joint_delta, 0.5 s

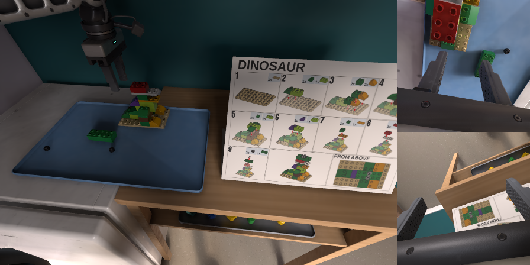R joints 12 125 5 134 -53 79 -142, 267 -303 233, 0 0 -100, 0 100 0, 110. L joints 110 54 -108 79 -79 90 -58, 504 357 166, 0 0 -100, -99 -15 0, 45. Torso joints 409. Base. Head 15 46. Camera 118 21 433, 67 18 -72, 26 -97 0

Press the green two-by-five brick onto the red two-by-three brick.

R500500500500499500500500 L462704472657423440451500 B500500500
